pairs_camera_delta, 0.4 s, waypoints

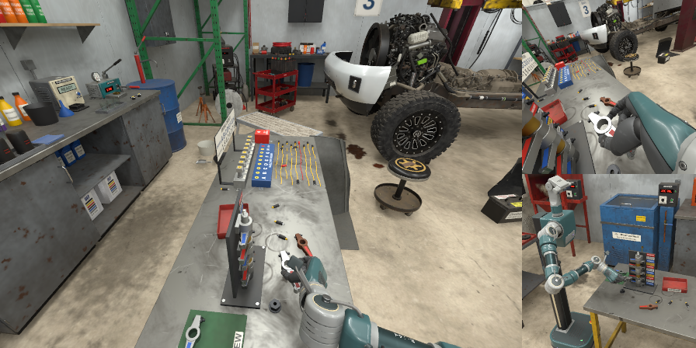R 83 255 630, -50 23 84, 75 -37 55, 17, tips 14 24 124, 15 68 125, 7 44 64, -10 41 57, -22 41 52. Base. Camera 1509, 0 -84 -55

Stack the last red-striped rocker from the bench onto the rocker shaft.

position x=-30 y=-95 z=-38 rotation rx=+0.3 ry=+4.6 rz=+3.1 grip=-15 thumb thumb_x=+4 thumb_y=+26 thumb_z=-8 index index_x=+4 index_y=-25 index_z=-9 middle middle_x=+0 middle_y=+1 middle_z=-1 ring ring_x=+0 ring_y=+0 ring_z=+0 little little_x=+0 little_y=+0 little_z=+0 | base forward=+0 left=+0 turn_left=+0.0
